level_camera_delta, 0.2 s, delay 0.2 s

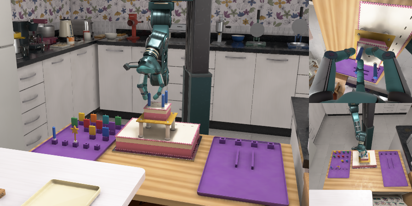R -18 417 1460, 2 98 -21, 61 16 77, 30, tips 0 -24 152, 20 12 152, -20 12 152. Base. Camera 653, 0 29 96, 100 -1 0

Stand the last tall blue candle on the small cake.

R495466500500500500501t500500500i500500500m500500500 B500500500
